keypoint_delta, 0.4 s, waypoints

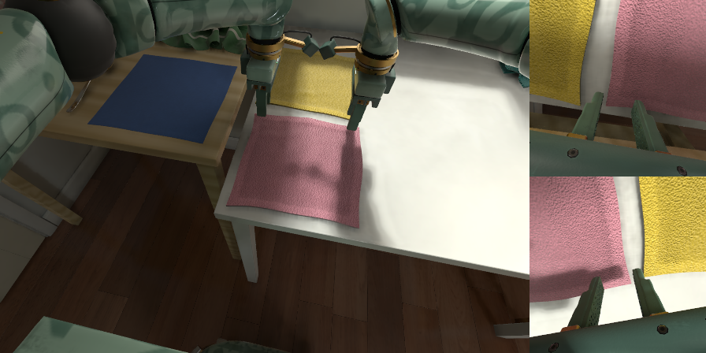R 193 405 412, 0 100 -6, 20 6 98, 38. L -2 402 450, -2 100 -6, -20 -6 -98, 37. Base. Head 12 57. Camera 448, 0 84 54, 100 0 0

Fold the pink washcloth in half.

R500529498 L500531501
